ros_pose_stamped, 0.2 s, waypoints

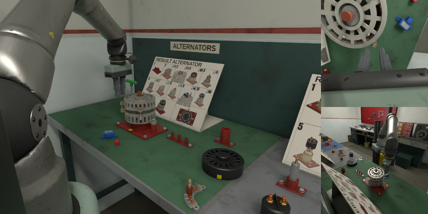R 654 -236 154, 0 0 -100, -61 79 0, 20. Base. Camera -272 -118 404, 90 -29 -32, -31 -95 -1
pose: {position: {x: 0.6540, y: -0.2357, z: 0.1544}, orientation: {x: 0.321, y: -0.947, z: 0.000, w: 0.000}}
gripper: {position: 0.0196}
base: {forward: 0.0000, left: 0.0000, turn_left: 0.000}

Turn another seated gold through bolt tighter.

pose: {position: {x: 0.6409, y: -0.2416, z: 0.1696}, orientation: {x: 0.431, y: -0.902, z: 0.000, w: 0.000}}
gripper: {position: 0.0208}
